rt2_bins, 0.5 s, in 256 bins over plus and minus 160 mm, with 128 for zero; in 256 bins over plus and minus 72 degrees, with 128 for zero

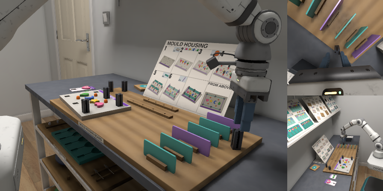R 672 -160 94, -1 0 -100, 49 87 -1, 34. Camera 241 -497 305, 41 86 -29, 90 -43 2

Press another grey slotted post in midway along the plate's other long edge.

0 129 134 109 128 128 126 185
